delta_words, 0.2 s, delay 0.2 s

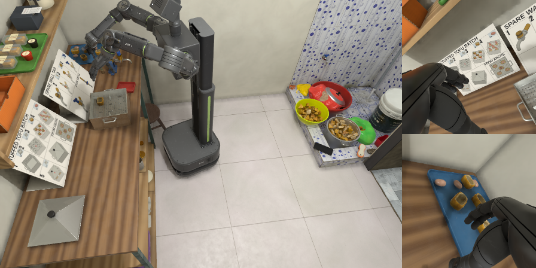R -786 1147 1578, -2 100 2, -66 -2 76, 54, tips 12 6 105, 20 73 106, 5 73 106, -8 34 55, -18 33 50. L -476 829 993, 0 100 0, 91 0 42, 81, tips 13 10 103, 18 -89 104, 3 -90 105, -11 -90 102, -24 -88 86. Base. Camera 1266, 0 80 60, 100 0 0

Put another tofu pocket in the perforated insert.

R left 15 down 29 away 116 tipnear 1 cw 16 open 1t500500500i500500500m500500500r500499500l501500500 L right 0 tipaway 0 B500500500
